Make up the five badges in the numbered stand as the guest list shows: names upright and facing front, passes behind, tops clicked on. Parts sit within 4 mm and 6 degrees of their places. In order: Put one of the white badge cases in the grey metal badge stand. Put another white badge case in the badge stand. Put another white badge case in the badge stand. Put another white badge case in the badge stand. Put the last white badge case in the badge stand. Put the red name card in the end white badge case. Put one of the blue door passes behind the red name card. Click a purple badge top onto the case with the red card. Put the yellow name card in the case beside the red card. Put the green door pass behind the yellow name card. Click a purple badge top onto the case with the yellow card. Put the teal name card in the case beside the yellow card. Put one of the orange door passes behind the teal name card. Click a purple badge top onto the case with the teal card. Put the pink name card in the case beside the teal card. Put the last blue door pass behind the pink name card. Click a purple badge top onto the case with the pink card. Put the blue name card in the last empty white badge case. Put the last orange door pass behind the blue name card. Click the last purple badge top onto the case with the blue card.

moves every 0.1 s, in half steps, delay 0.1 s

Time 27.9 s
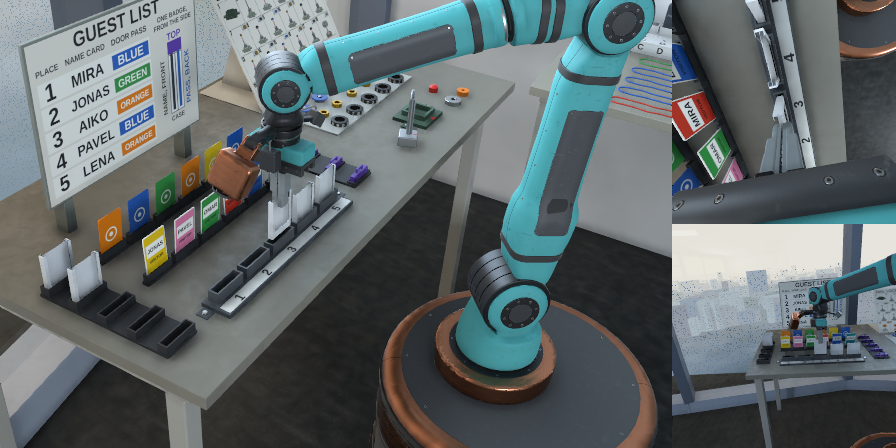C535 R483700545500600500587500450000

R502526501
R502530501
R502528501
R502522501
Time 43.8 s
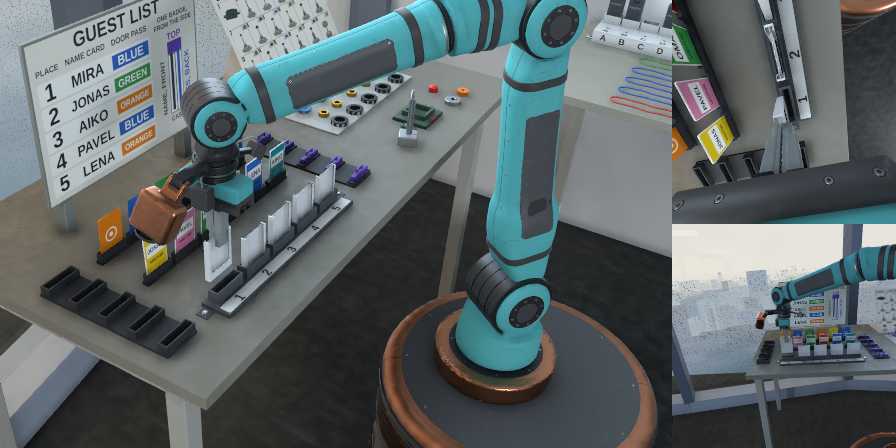C535 R462698510500600500587500450000

hold
hold
hold
R502504501
R502510501
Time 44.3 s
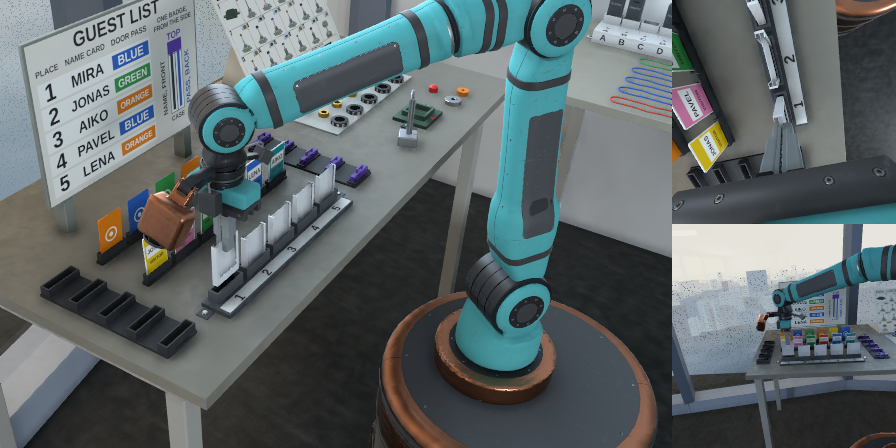C535 R463699510500600500587500450000

R502518501
R502522501
R502526501
R502528501
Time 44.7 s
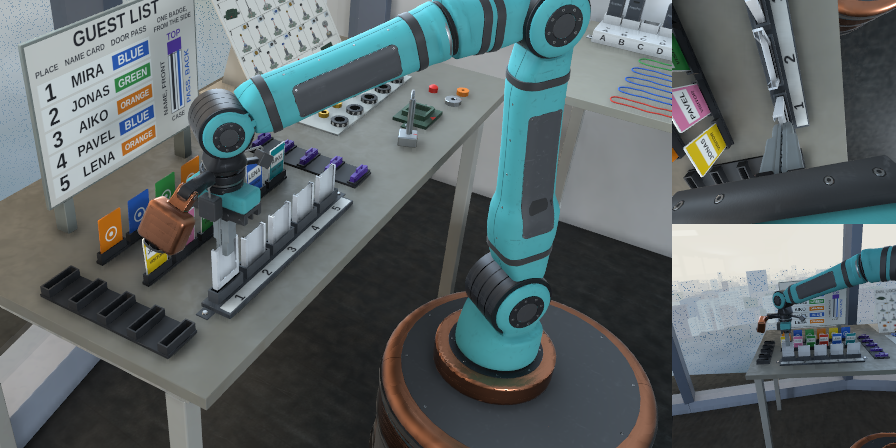C535 R463702510500600500587500450000

R502526501
R502520501
R502512501
hold
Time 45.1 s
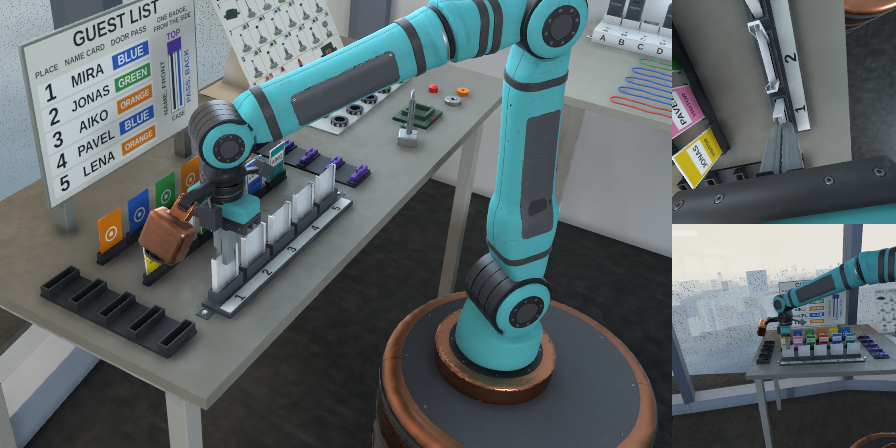C535 R463706510500600500587500450000

hold
hold
hold
R502498501499500502524
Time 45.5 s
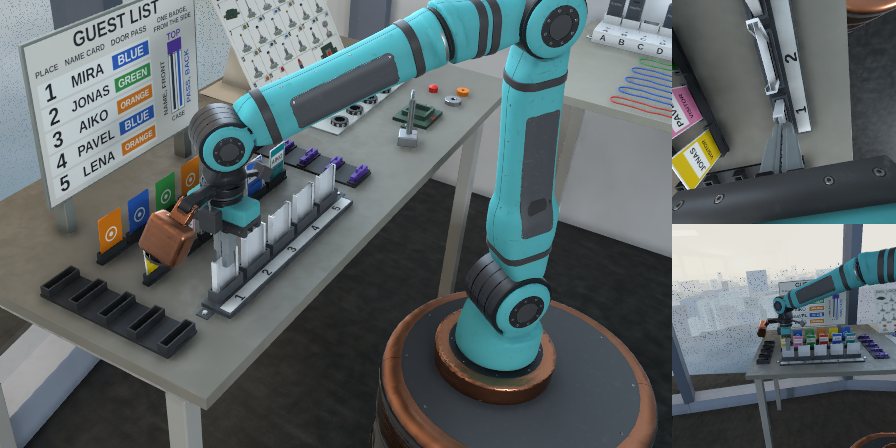C535 R463707510500600500587500450000

hold
hold
hold
hold
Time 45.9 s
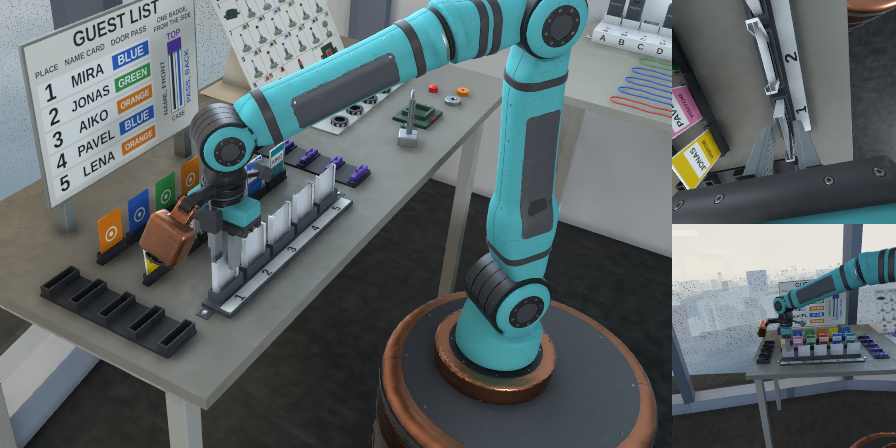C535 R463707510500600500587500450024

hold
R504474502
R503452503
R503438519
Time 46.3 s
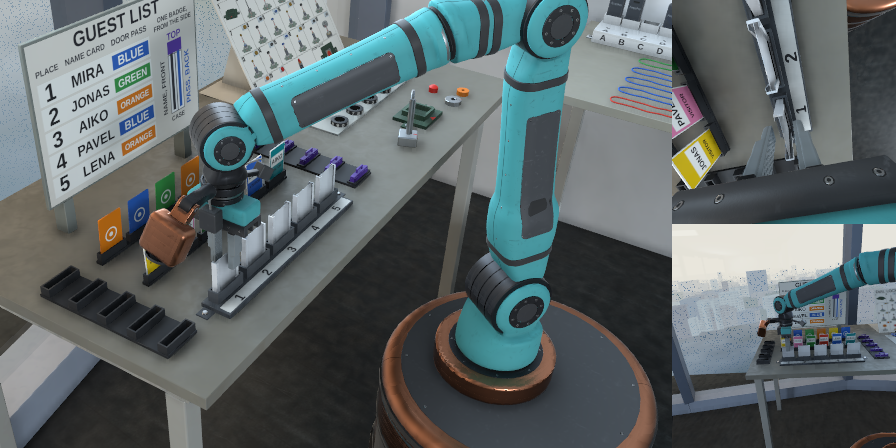C535 R463704510500600500587500450024

R502442540
R500460576
R497476608
R498488630
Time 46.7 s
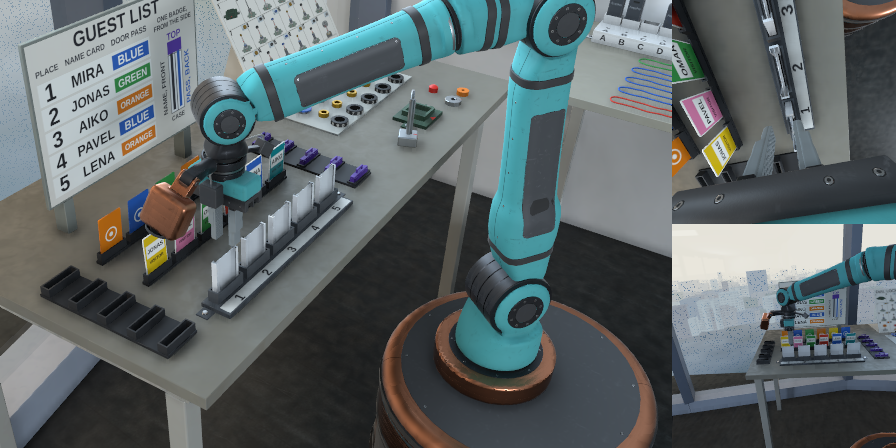C535 R462697519500600499587500450024

R498492641
R497494643
R498496645
R497496647
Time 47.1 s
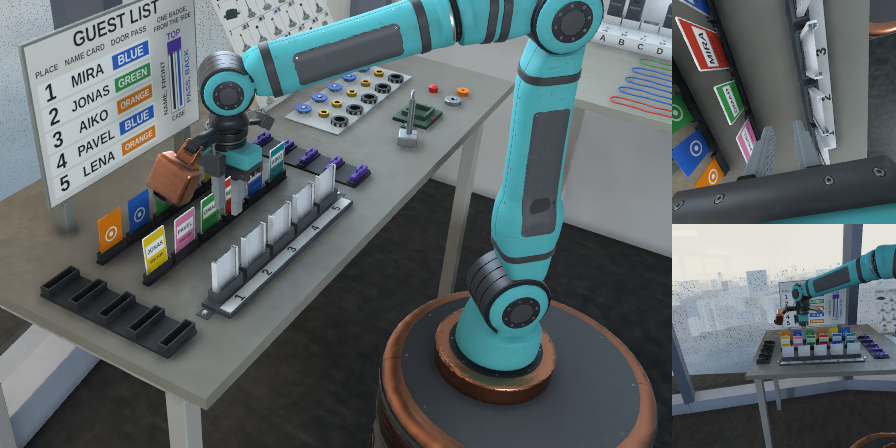C535 R461697540500600499587500450024

R498498645
R498498636
R498500621
R500504591503500499500
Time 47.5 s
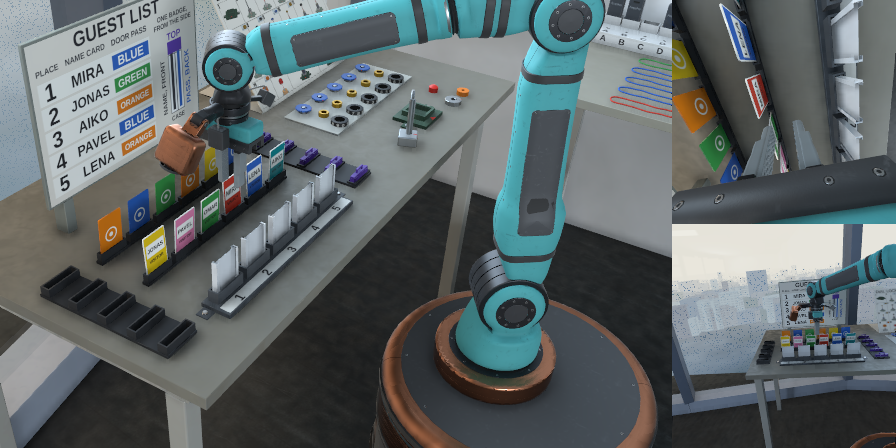C535 R460697561500600499587500450024

R500508561
R501508533
hold
hold
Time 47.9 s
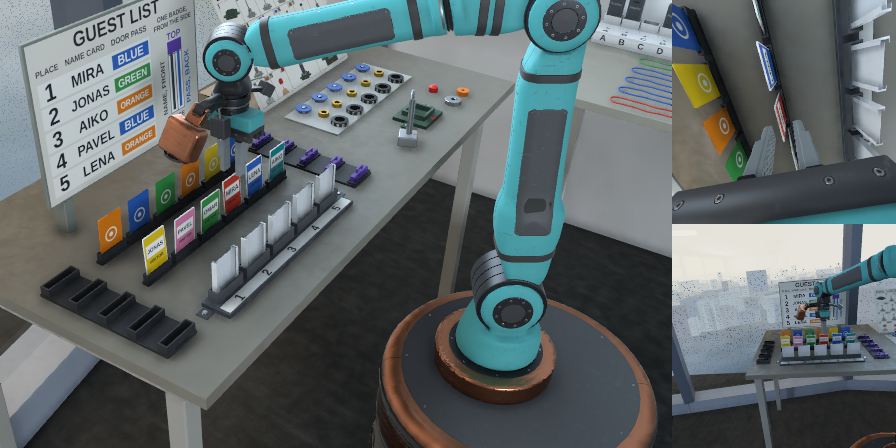C535 R460698569500600500587500450024

hold
hold
R502508501
R502518501
R502526501
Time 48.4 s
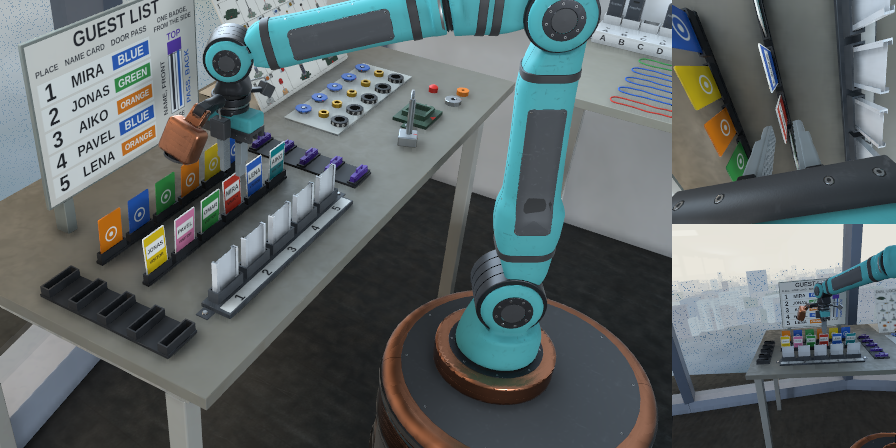C535 R460699569500600500587500450024

R502526501
R502518501
R504510502
hold
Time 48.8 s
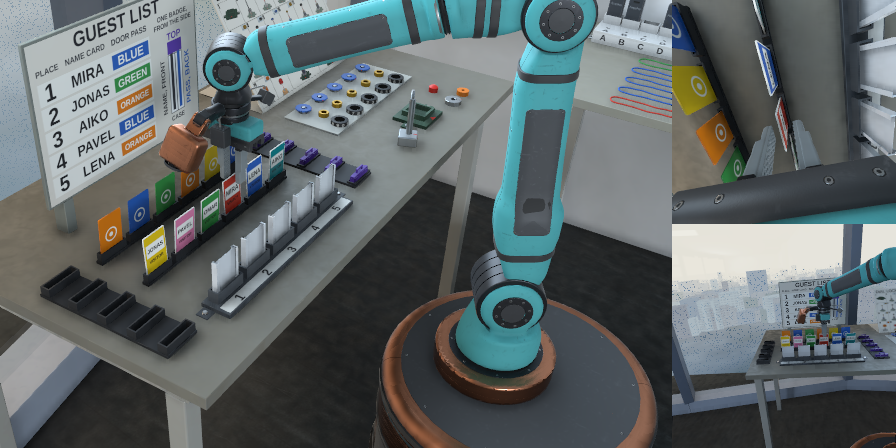C535 R460703569500600500587500450024

R502500501500500500476
hold
hold
hold
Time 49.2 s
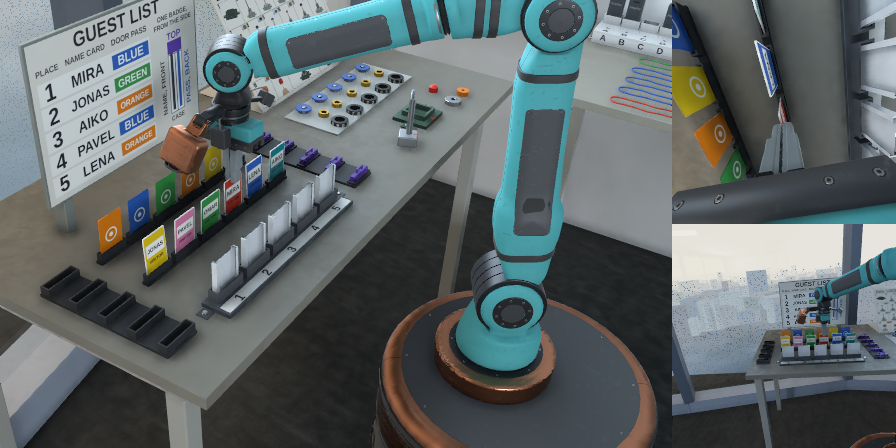C535 R460703570501600500587500450001

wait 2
R503476499
R503450499
R503418497
R504396495
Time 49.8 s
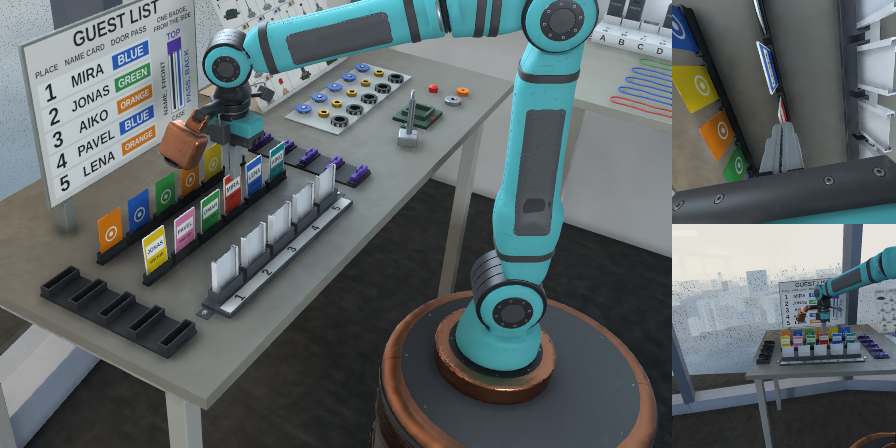C535 R460698569500600500587500450001

R503386484
R504388471
R505416443
R507446418
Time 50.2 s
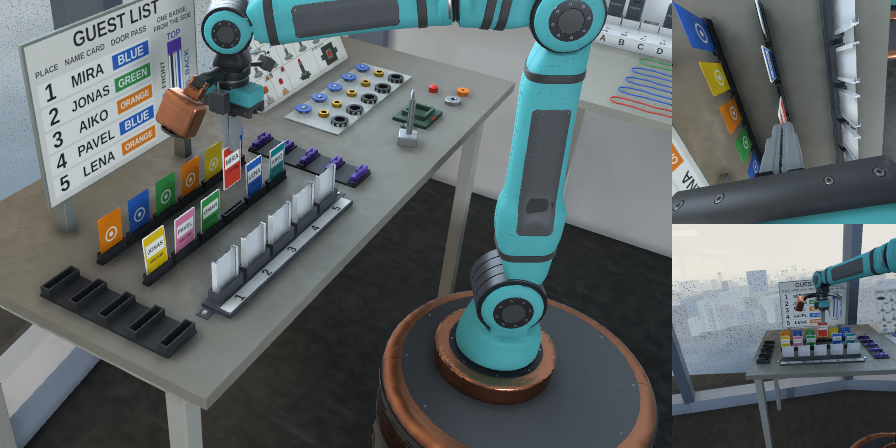C535 R460681565500600500587500450001

R507474389
R509490369
R509496354
R510498347499500502500
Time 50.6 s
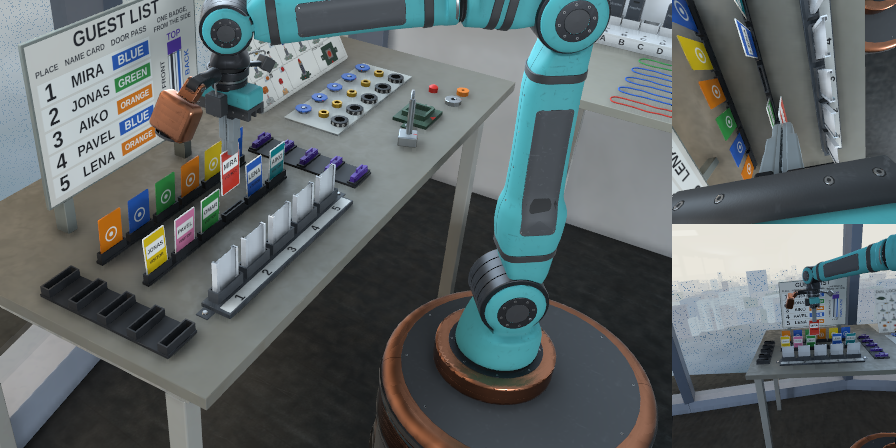C535 R461679547501600501587500450001

R510500345
R510500345
R511502354
R510504367
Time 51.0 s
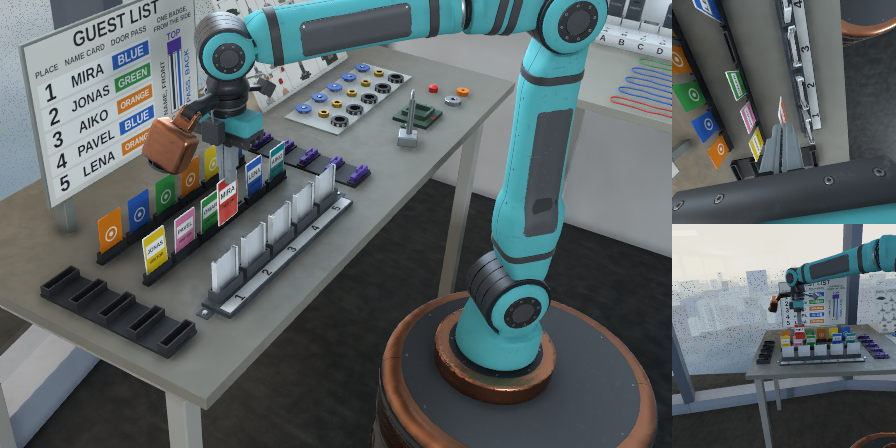C535 R462679523500600501587501450001

R507508398
R505512433
R504510465
R503506484
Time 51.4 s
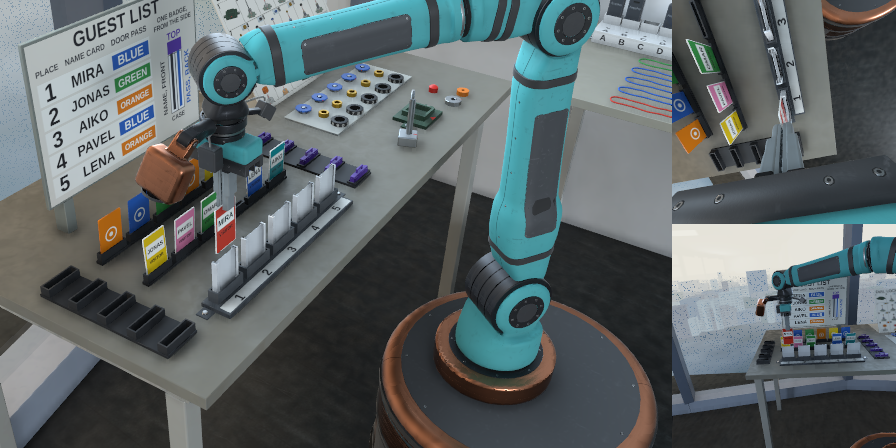C535 R463681510500600501587500450001

hold
hold
hold
hold
R504502502
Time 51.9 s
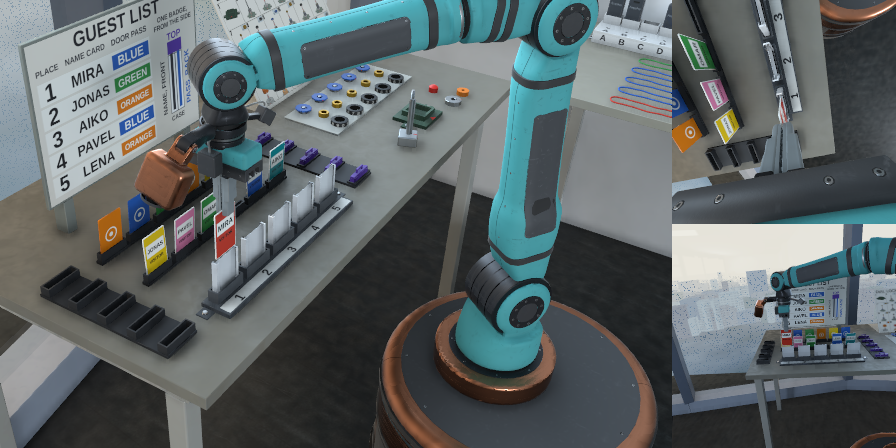C535 R463681509500600500587500450001

R503506503
R503512503
R504518502
R502528501
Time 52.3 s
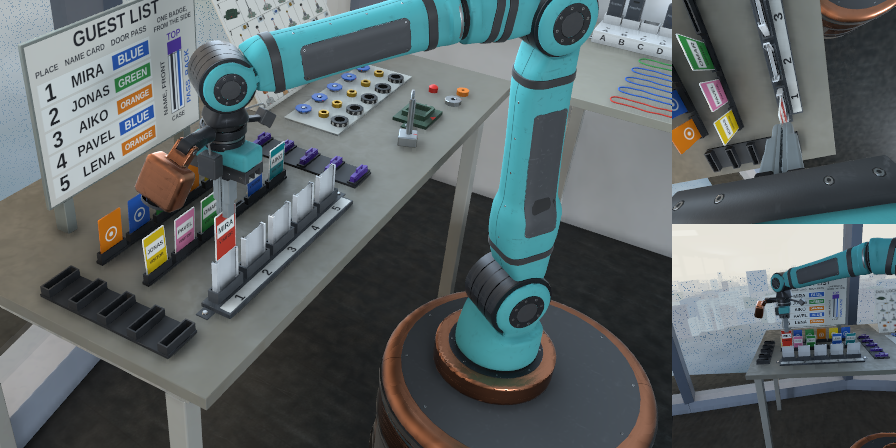C535 R463683510500600500587500450001

R502540501
R502556501
R502568501
R504570502
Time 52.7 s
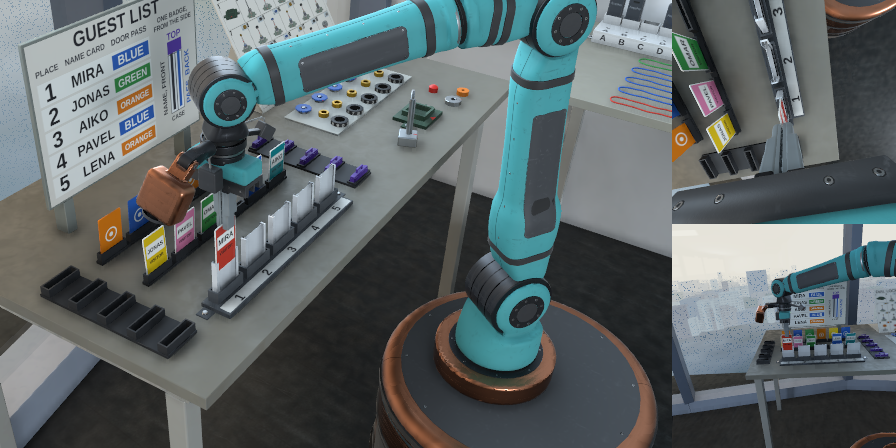C535 R463691509500600500587500450001

R504566502
R504550502
R502536501
hold
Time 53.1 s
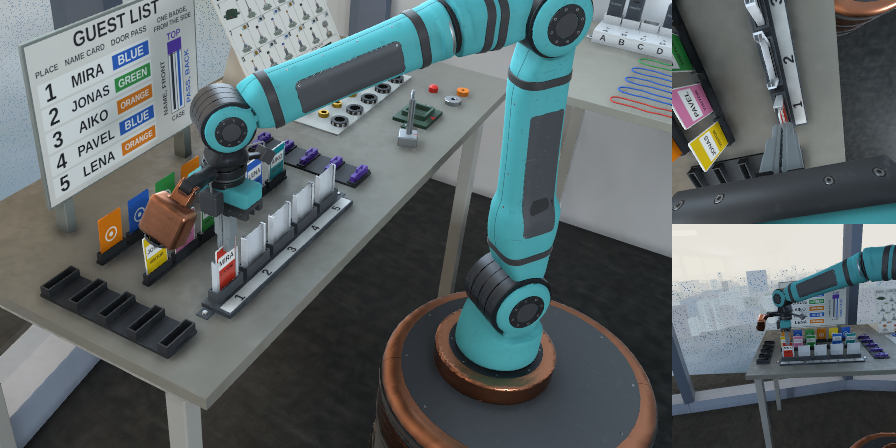C535 R463700510500600500587500450001

hold
hold
hold
R502498501500500500523
hold
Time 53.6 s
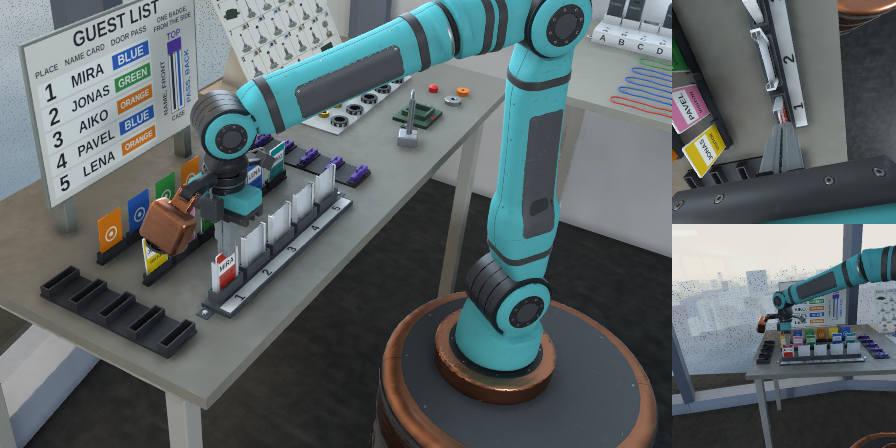C535 R463701510500600500587500450001

hold
hold
hold
hold
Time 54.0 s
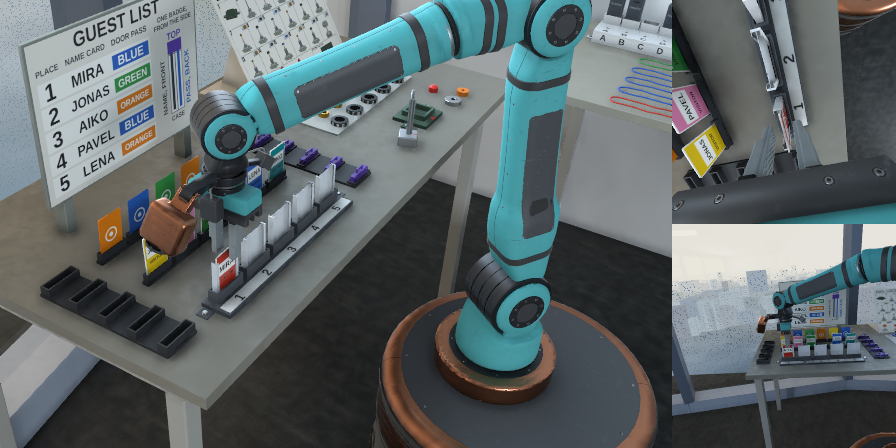C535 R463701510500600500587500450024

R504484502
R501470503
R490458513
R474458526
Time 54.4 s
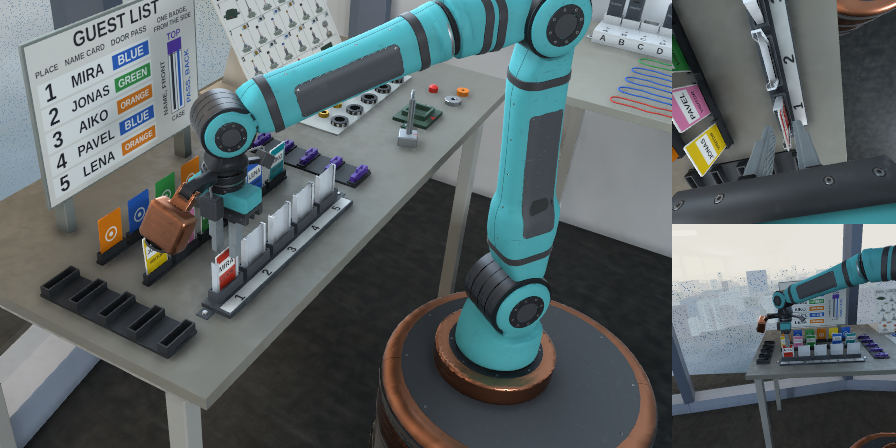C535 R463699510500600500587500450024

R447470551
R425484572
R406496590
R399500598
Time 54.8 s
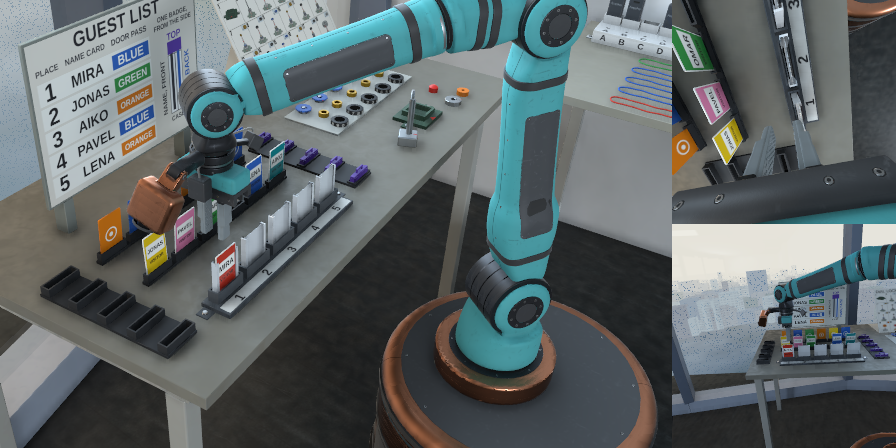C535 R455695517500600500587500450024

R397502601
R397502601
R394502602
R397502601
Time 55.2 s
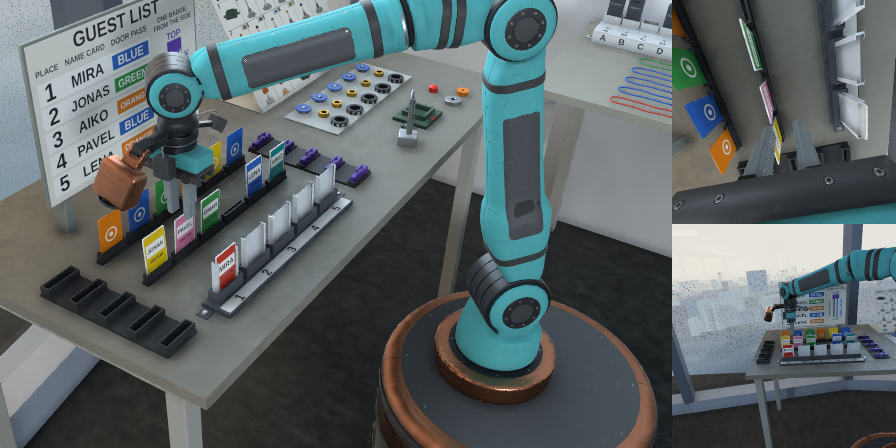C535 R438696532500600500587500450024

R402504595
R413506584
R435508565
R457508544
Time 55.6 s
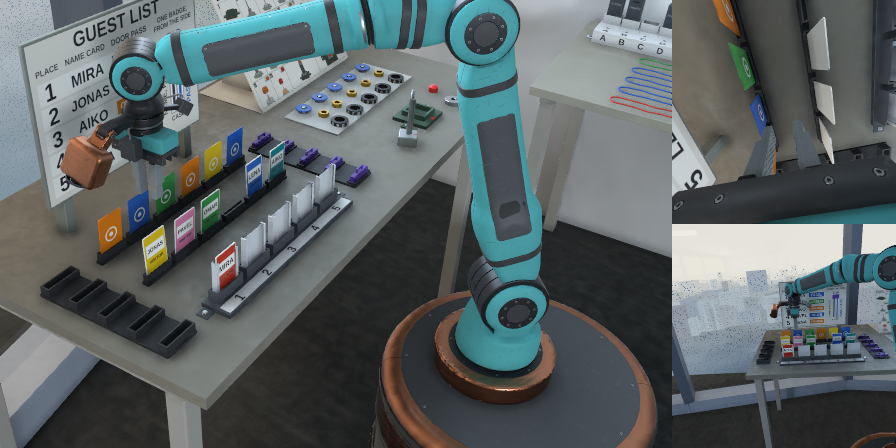C535 R423697546500600500587500450024

R479506524
hold
hold
R501500503
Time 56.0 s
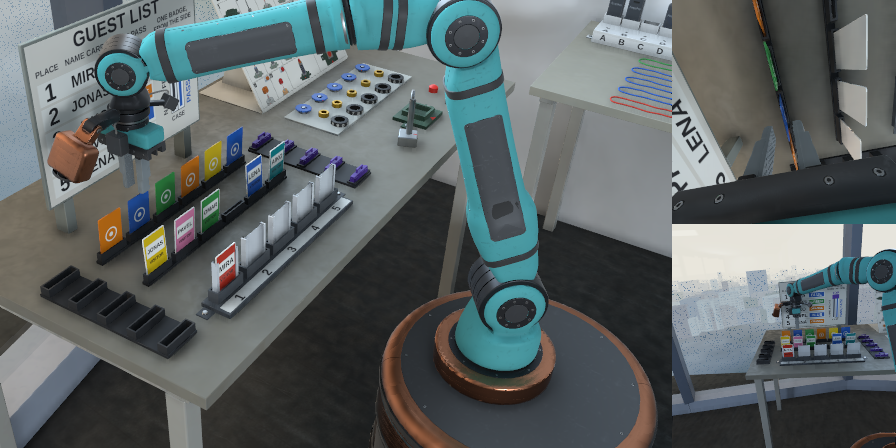C535 R419698550500600500587500450024

hold
hold
R502508501
R502516501
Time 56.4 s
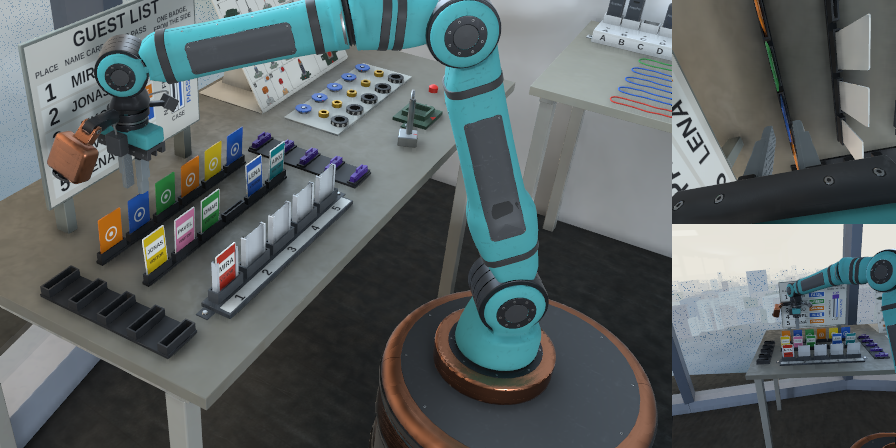C535 R418698550500600500587500450024

R502524501
R502524501
R502518501
hold
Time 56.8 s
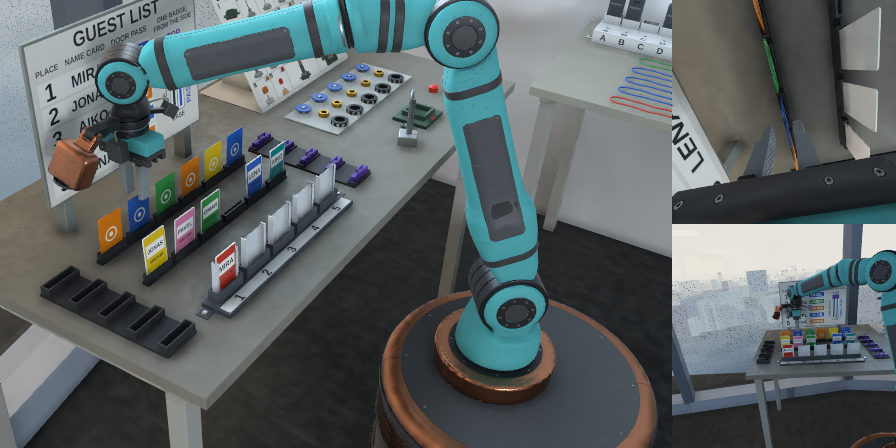C535 R418702550500600500587500450024

hold
R504498502500500500476
hold
hold
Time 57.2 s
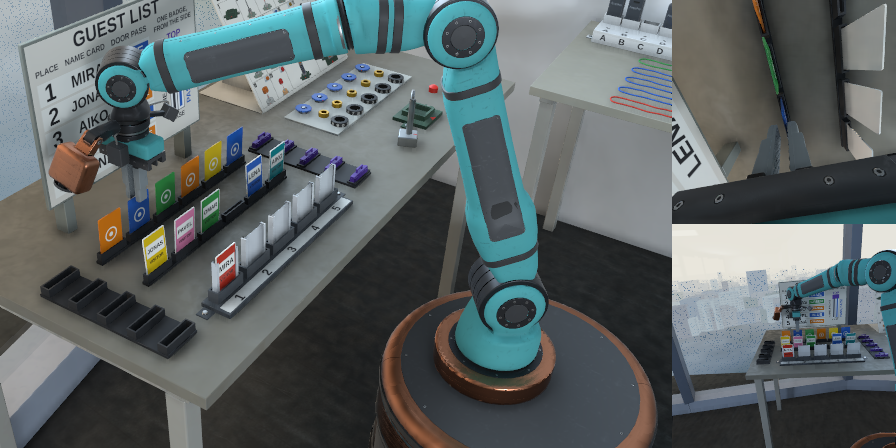C535 R418703550500600500587500450001

R502496501
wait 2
R502474501
R503452499
R508430497
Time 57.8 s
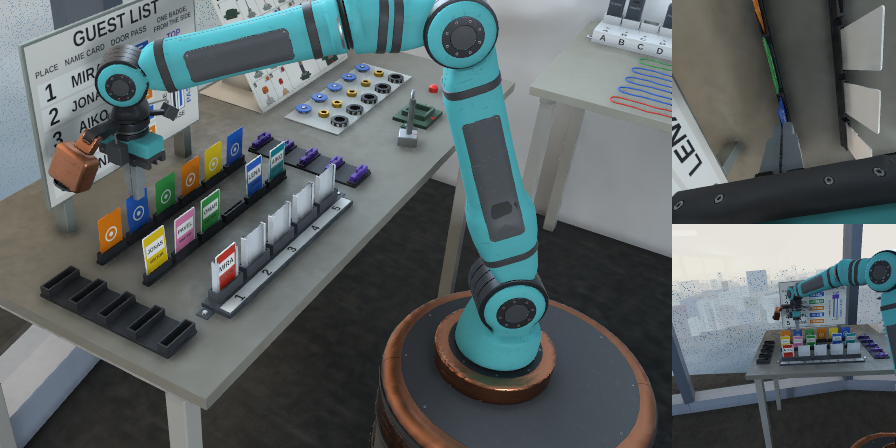C535 R418701550500600500587500450001

R516418487
R535416469
R557416449
R578422431
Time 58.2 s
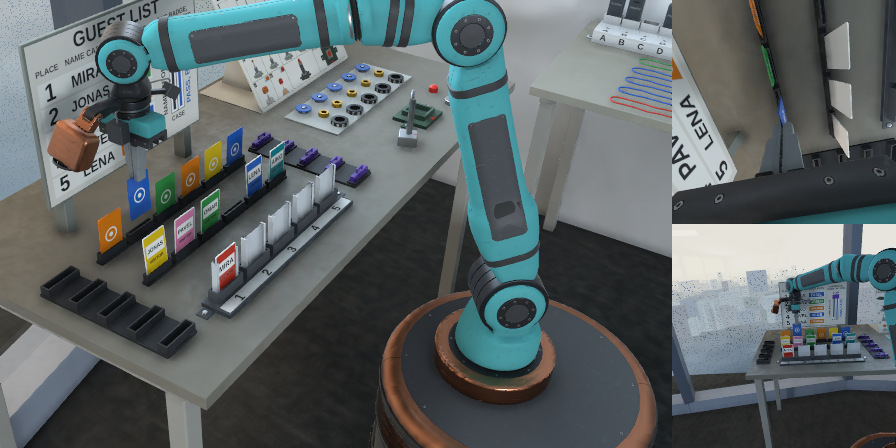C535 R422689547500600500587500450001

R589430421
R594444414
R598456410
R602470407
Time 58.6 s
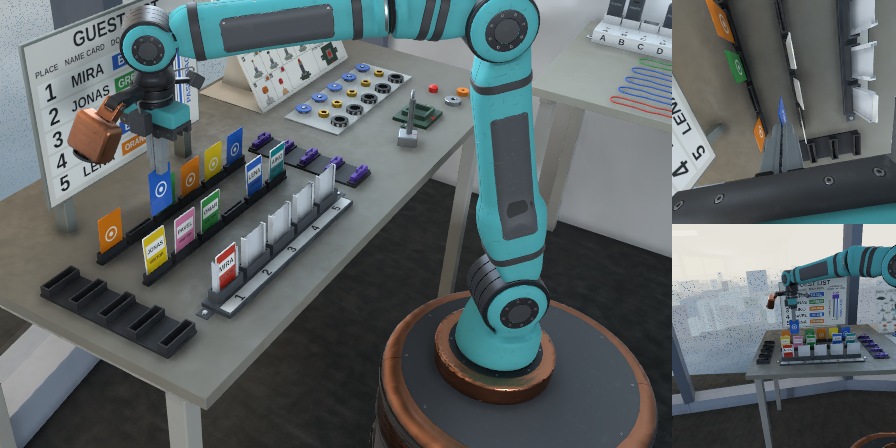C535 R436679534500600501587500450001

R603480408
R603486408
R601490409
R590492417
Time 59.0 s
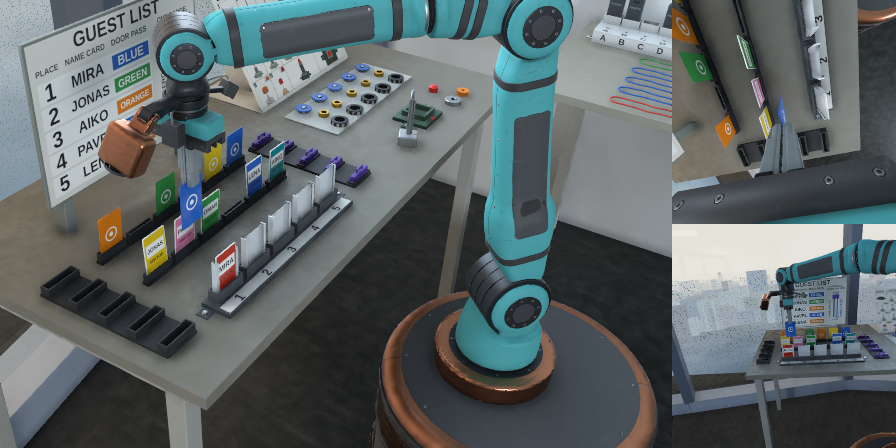C535 R452677520500600501587500450001

R576494430
R553502453
R533510473
R518512488
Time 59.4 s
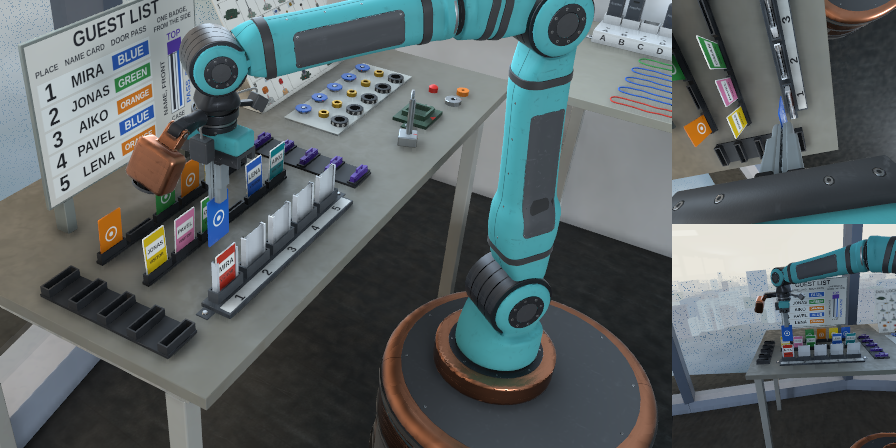C535 R461677511500600501587500450001

hold
hold
hold
hold
R502510501
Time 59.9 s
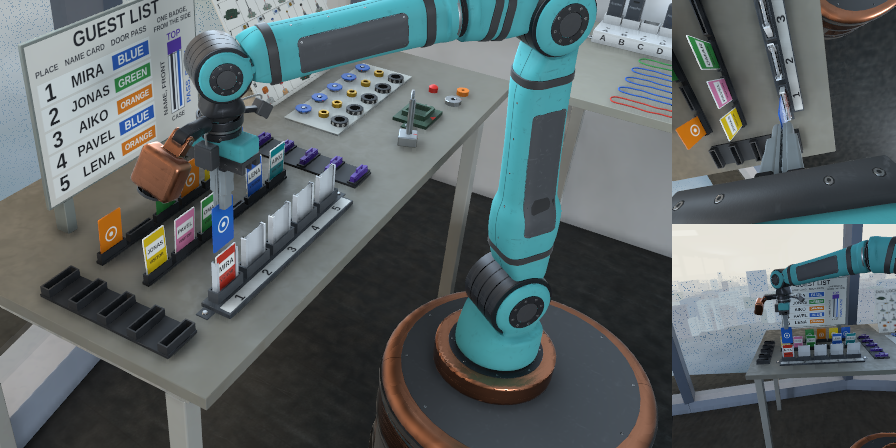C535 R462678510500600500587500450001

R503522499
R503528499
R503528499
R502532501
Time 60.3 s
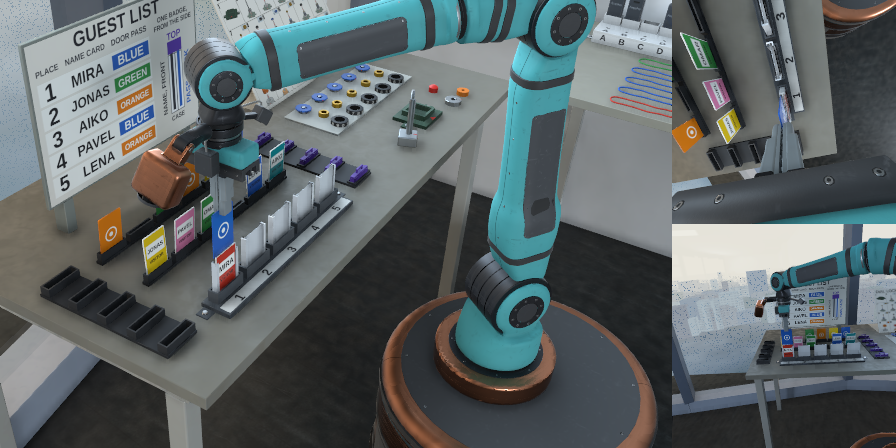C535 R462682510500600500587500450001

R502542501
R502556501
R504566502
R504562502
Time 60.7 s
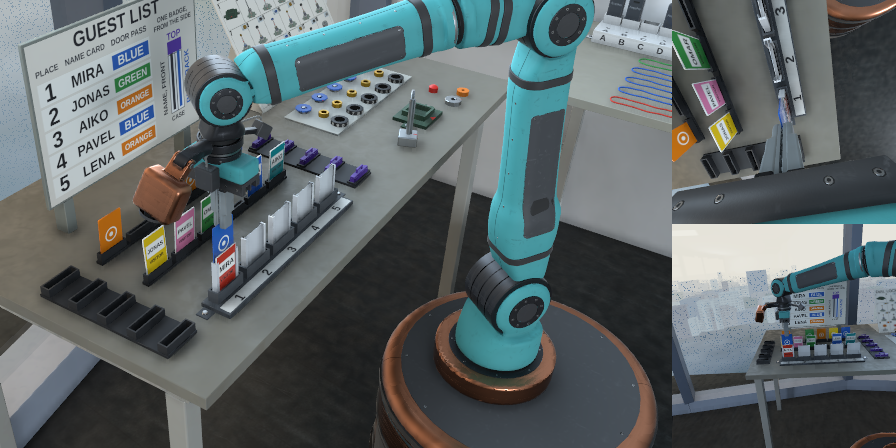C535 R462690510500600500587500450001

R504552502
R502538501
R503528499
R503516499
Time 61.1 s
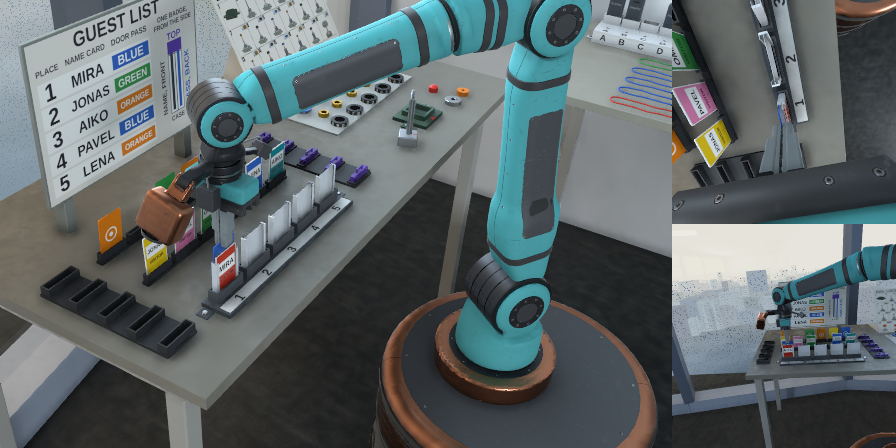C535 R462698510500600500587500450001

hold
hold
hold
hold
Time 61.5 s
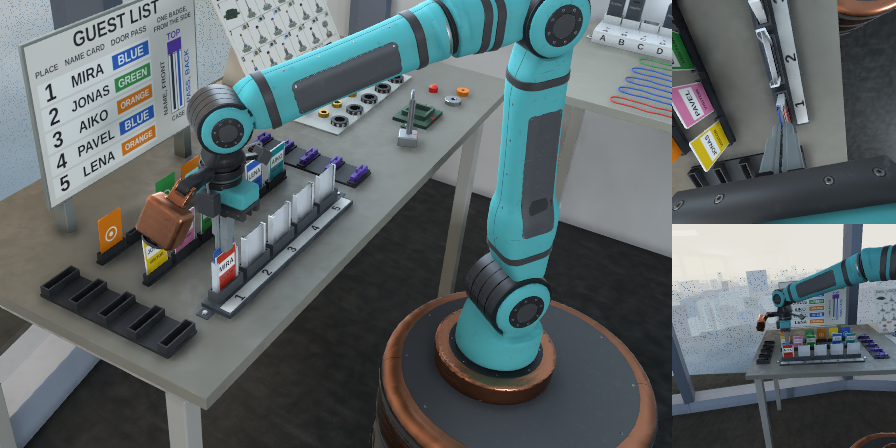C535 R462699510500600500587500450001

R502498501500500500523
hold
hold
hold
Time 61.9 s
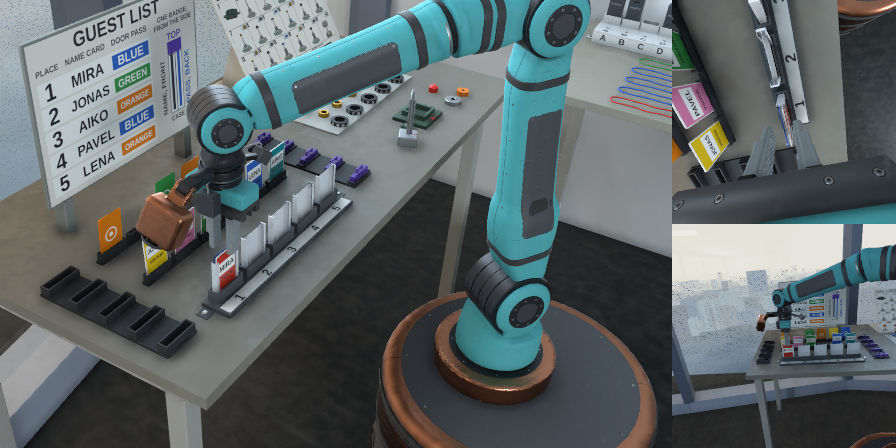C535 R462699510500600500587500450024

hold
hold
R505488504
R509480510
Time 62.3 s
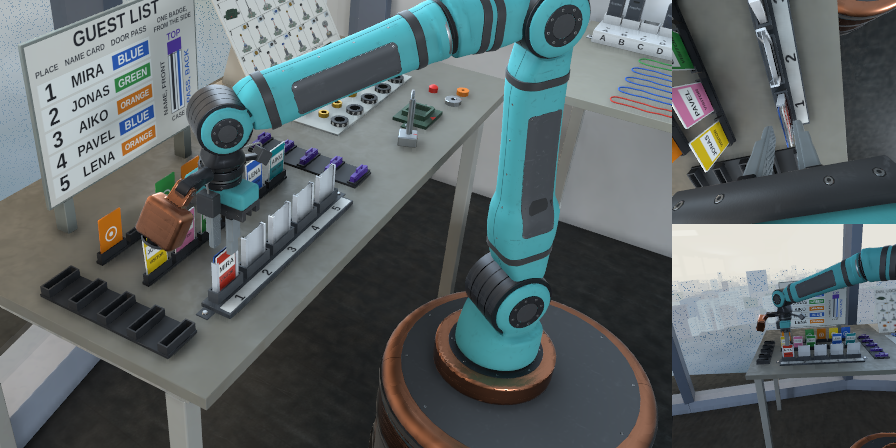C535 R462699510500600500587500450024

R522476534
R540482563
R560488594
R574494615
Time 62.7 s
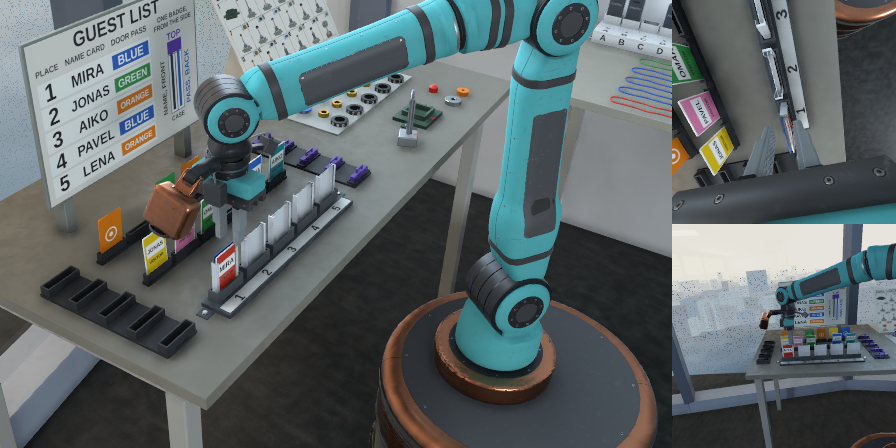C535 R467696517500600500587500450024

R580498626
R582502632
R583504634
R585504635
